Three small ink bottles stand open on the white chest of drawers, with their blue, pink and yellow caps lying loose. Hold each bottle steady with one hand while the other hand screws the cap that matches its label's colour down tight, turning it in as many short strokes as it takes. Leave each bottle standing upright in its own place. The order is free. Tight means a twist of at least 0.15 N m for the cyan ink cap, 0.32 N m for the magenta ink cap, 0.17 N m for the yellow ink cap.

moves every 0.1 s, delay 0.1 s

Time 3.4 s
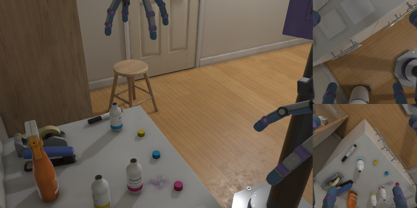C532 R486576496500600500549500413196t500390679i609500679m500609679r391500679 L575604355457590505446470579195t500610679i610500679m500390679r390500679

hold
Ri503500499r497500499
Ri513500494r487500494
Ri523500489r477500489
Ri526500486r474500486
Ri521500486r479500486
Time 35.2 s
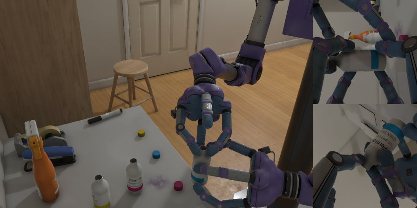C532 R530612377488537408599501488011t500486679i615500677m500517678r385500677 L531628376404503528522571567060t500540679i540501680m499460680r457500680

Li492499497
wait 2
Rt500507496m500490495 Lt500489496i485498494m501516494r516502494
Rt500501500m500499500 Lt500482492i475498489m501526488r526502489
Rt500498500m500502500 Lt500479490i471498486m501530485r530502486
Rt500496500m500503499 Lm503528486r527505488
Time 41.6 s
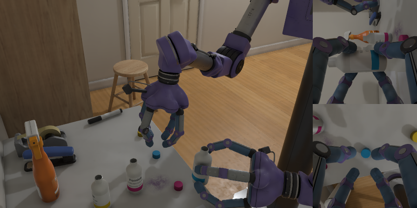C532 R503637419485597483564523573046t500465678i530500678m500530678r470500678 L531628376404503528522571567054t500537678i536502677m498463677r462499677

R500502499501500499500t500498501i502500501m500501501r498500501 Lt498479490
R499505499503500497500t500494504i511500505m500511505r489500505 Lt498479490
R498509497505500495500m500513506 Lt498479491
R497514496507500494500 Lt498479491
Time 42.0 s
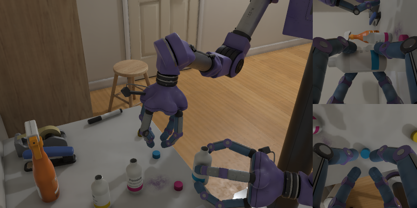C532 R503639419488598486565518574039t500469678i528500677m500528677r472500678 L531628376404503528522571567054t500537678i536502677m498463678r462499677

R497517496508500493500 Lt498479490
R498518496508500493500 Lt498479490
R498516497506500495500r499500500 Lt498479490i476483488m517527486
R499514498504500497500 Lt498479490
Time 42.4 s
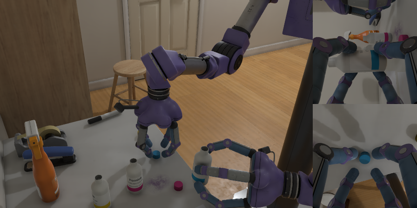C532 R502645417497600496566505575043t500468679i532500679m500531679r469500679 L531628376404503528522571567054t500537678i536502677m498463678r462499677

R499511499502500498500 Lt498479490
R500507499 Lt498479490
R500504500 Lt498479490
Rt500499500 Lt498479490
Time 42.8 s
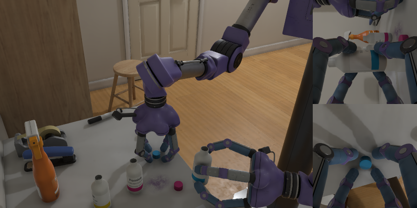C532 R502650417501600500566499575042t500470679i532500679m500531679r468500679 L531628376404503528522571567054t500537678i536502677m498463678r462499677

Rt500498500 Lt498479490
Lt498479490
Lt498479490
Rt500511500i489500500m500489500r511500500 Lt498479490
Lt498479490
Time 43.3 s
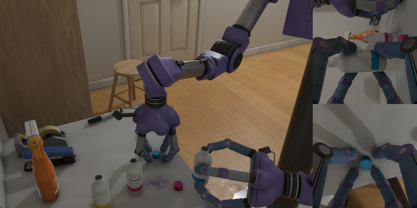C532 R502650417500600500566500575043t500469678i531500679m500531679r468500679 L531628376404503528522571567054t500537678i536502677m498463678r462499677

Rt500511500i488500500m500489500r512500500 Lt498479490
Rt500506497i489500495m500489495r511500495 Lt498479490
Rt500512493i481500489m500480489r519500489 Lt498479490
Rt500515490i477500485m501476485r522500486 Lt498479490
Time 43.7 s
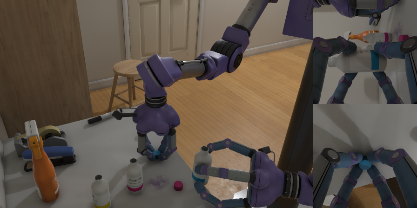C532 R502650417500600500566500575020t500480678i520500678m499520678r481500678 L531628376404503528522571567054t500537678i536502677m498463678r462499677

R501498500499500501500t500515492i478501487m501478487 Lt498479490
R502490499497499502500t500516491i477501485m501476485r522500486 Lt498479490
R506478494496495504500i476501485r523500486 Lt498479490
R511469488495491505500 Lt498479490
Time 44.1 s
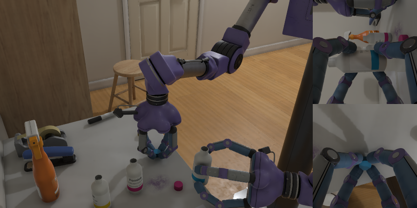C532 R503647416498600498565503576018t500481677i519499677m499519677r482500677 L531628376404503528522571567054t500537678i536502677m498463678r462499677

R517462480495485505500 Lt498479490
R523457474496480505500 Lt498479490
R528454468498476504500 Lt498479490
R530454465499474504500 Lt498479490
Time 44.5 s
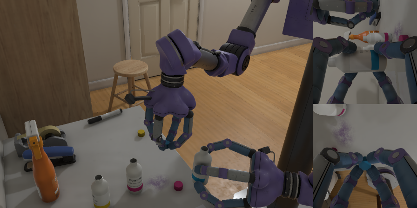C532 R511630407492599489544513589018t500481677i519499677m499519677r482500677 L531628376404503528522571567054t500537678i536502677m498463678r462499677

R529453464499473504500i477502486r522499487 Lt498479490
R530454464500473504500 Lt498479490
R529456466500474504500 Lt498479490
R528459468500476503500 L500500500t498479490
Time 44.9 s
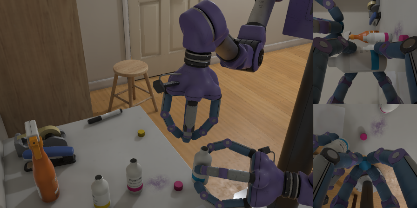C532 R522613393491599485510515598018t500481677i519499677m499519677r482500677 L531628377404503528522571567054t500537678i536502677m498463678r462499677

R523465473499480503500 Lt498479490
R517473479499485502500 Lt498479490
R511484488499491501500 Lt498479490
R504493495 Lt498479490
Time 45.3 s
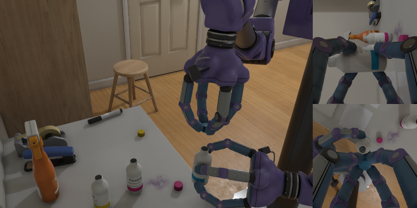C532 R532597381491598482477515596018t500481677i519500677m499519677r482500677 L531628376404503528522571567054t500537678i536502677m498463678r462499677

R501499499 Lt498479490
R500500500500500500500 Lt498479490
Lt498479490
R499503499 Lt498479490
R497508498501500500500m502476485r522498487 Lt498479490
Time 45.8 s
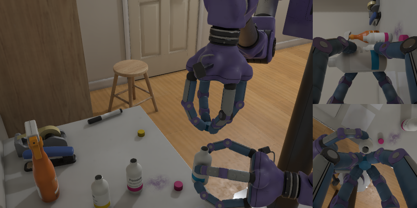C532 R533596380491598482476516596018t500481677i519500677m499519677r482500677 L531628377404503528522571567054t500537678i536502677m498463678r462499677

R497515497 Lt498479490
R498519496502500500500 Lt498479490
R499519496 Lt498479490
R499515497 Lt498479490
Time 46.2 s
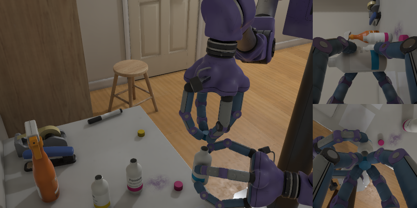C532 R532603379492598484476513596018t500481677i519500677m499519677r482500677 L531628377404503528522571567054t500537678i536502677m498463678r462499677

R499511499 Lt498479490
R500508500 Lt498479490
R500505499 Lt498479490
R499503498 Lt498479490
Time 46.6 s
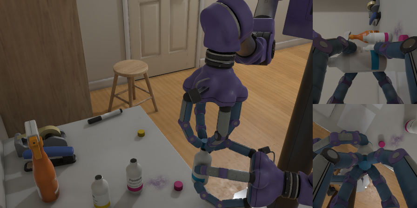C532 R531607378492598484476513596018t500481677i519500677m499519677r482500677 L531628377404503528522570567054t500537678i536502677m498463678r462499677

R499502498 Lt498479490
R498501498i477501486m503476485r521499487 Lt498479490
R499501497502500498500 Lt498479490
R498502497507500496500 Lt498479490
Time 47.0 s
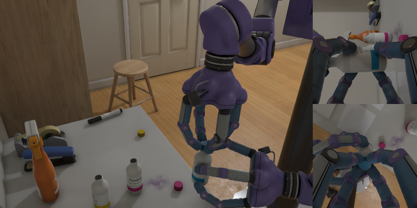C532 R531608377492598484476513596018t500481677i519500677m499519677r482500677 L531628377404503528522571567054t500537678i536502677m498463678r462499677

R498502497510500495500 Lt498479490
R499502498510500495500 Lt498479490
R500502499508500496500 Lt498479490
Lt498479490
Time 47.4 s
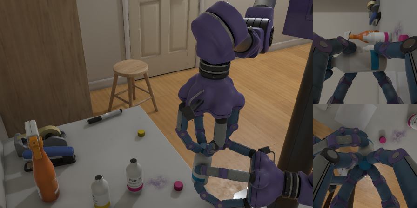C532 R531609377499600498476501597018t500481677i519499677m500519677r482500677 L531628377404503528522570567054t500537678i536502678m498463678r462499677

R500500500 Lt498479490
Lt498479490
Lt498479490
R500500500500511500500 Lt498479490r527517487
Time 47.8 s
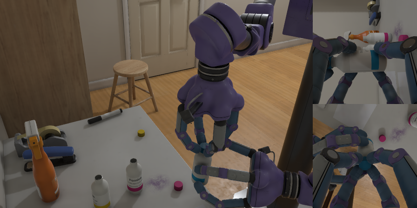C532 R531609377500600500476500597018t500481677i519499677m500519677r482500677 L531628377404503528522571567054t500537678i536501678m498463678r462499677

R500500500500530500500 Lt498479490
R500501500500544500500 Lt498479490
R500501500500548500500 Lt498479490
R500500500500549500500 Lt498479489
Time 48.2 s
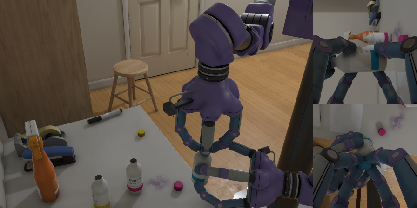C532 R531609377500600500523500597018t500481677i519499677m501519677r482500677 L531628377404503528522571567054t500537678i536501678m498463678r462499678

R500500500500549500500 Lt498479489
R500500500500548500500 Lt498479490
R500501500500548500500i477503486r521497487 Lt498479490r527517486
R500501500500549500500 Lt498479490
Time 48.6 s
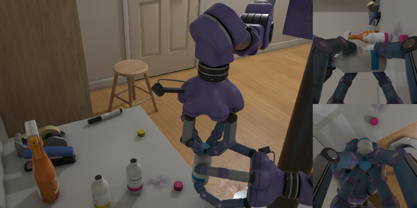C532 R530609377500600500581500558018t500481677i519499677m501519677r482500677 L531628377404503528522571567054t500537678i536501678m498463678r462499678

R501501501500549500500 Lt498479490
R501500501500549500500 Lt498479490
R500500500500549500500 Lt498479490
R500501500500549499500 Lt498479490
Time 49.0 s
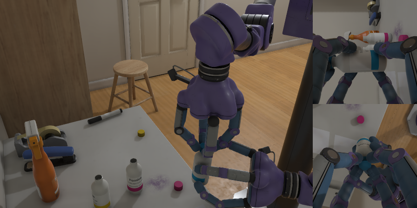C532 R531609377499600500599501489018t500481677i519499677m501519677r482500677 L531628377404503528522571567054t500537678i536502678m498463678r462499678

R500501500500548499500 Lt498479490
R500500500500548500500 Lt498479490
R500500500500549500500i477504486m501476485r521496487 Lt498479490
R500500500500549500500 Lt498479490
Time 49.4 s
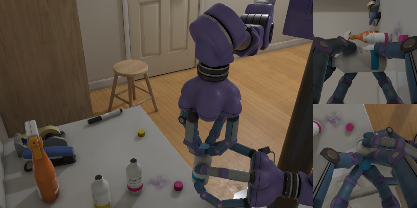C532 R531610377499600500567500426018t500481677i519499677m501519677r482500677 L531628377404503528522571567054t500537678i536502678m498463678r462499678

R500501500500549499500 Lt498479490
R501501500500549499500 Lt498479490
R500500500500549500500 Lt498479490
R500500500500548500500 Lt498479490
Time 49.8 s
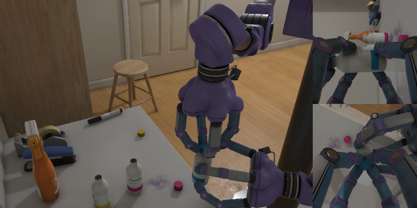C532 R531610377500600500501500400018t500481677i519500677m500519677r482499677 L531628377404503528522571567054t500537678i536502677m498463678r462499678

R500500500500548500500 Lt498479490m517528485
R500500500500549499500 Lt498479490
R501500500500549499500 Lt498479490
R500500500500549500500 Lt498479490
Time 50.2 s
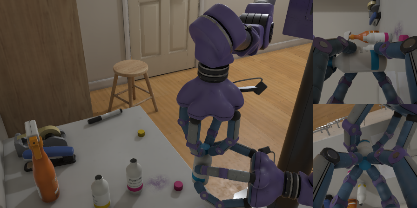C532 R531610377500600500434500425018t500481677i519500677m500519677r482499677 L531628376404503528522571567054t500537678i536501677m498463678r462499678

R500501500500549500500 Lt498479490
R500501500500548500500 Lt498479490
R500500500500548500500 Lt498479490
R501500500500549500500t501516490r520498488 Lt498479490
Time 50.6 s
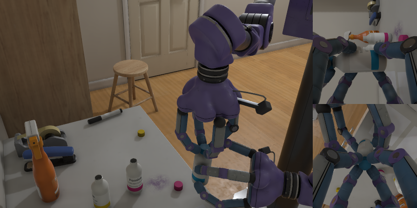C532 R530610377500600500402500478018t500481677i519500677m500519677r482499677 L531628376404503528522570567054t500537678i536501677m498463678r462499678

R501500500499549500500 Lt498479490
R500500500499549500500 Lt498479490
R500500500500549500500 Lt498479490
R500500500500541500500 Lt498479490
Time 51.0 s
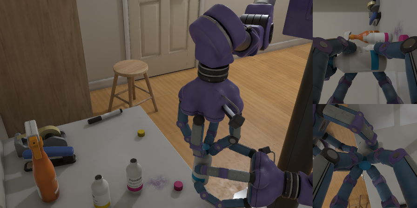C532 R531610377500600500412500548018t500481677i519500677m500519677r482499677 L531628376404503528522570567054t500537678i536501677m498463678r462499678

R500500500500522500500 Lt498479490
R500500500500507500500 Lt498479490
Lt498479490
Lt498479490
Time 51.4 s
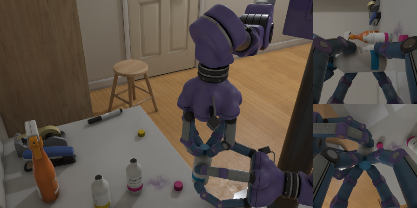C532 R531610377500600500437500578018t500481677i519500677m500519677r482499677 L531628376404503528522570567054t500537678i536501678m498463678r462499678

R500500500500500500500t500510494i485501492m502485491r513498493 Lt498479490
Rt500502499i497500499m500497499r502500499 Lt498479490
Rt500498500i502500500m500502500r498500500 Lt498479490
Rt500497500i503500500m500503500r498500500 Lt498479490
Lt498479490
Lt498479490
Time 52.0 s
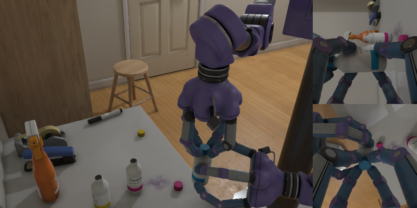C532 R531610377499600500437500578023t500478677i521499677m499521678r479500678 L531628376404503528522570567054t500537678i536501678m498463678r462499678

R500500500500493500500 Lt498479490
R500500500500474500500t500501500 Lt498479490
R500500500500458500500 Lt498479490
R500500500500452500500 Lt498479490
